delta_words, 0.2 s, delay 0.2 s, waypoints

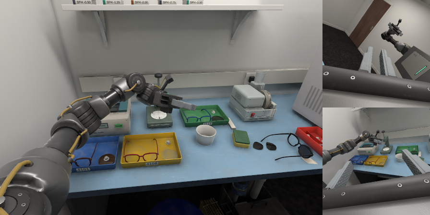R 312 177 125, -50 7 86, 86 1 50, 110. L 97 288 499, 74 -10 -67, -63 -46 -63, 17. Camera 569, 0 50 86, 100 0 0

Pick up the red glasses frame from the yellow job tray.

R left 1 tipaway 0 L left 51 down 60 away 12 cw 4 tipleft 12
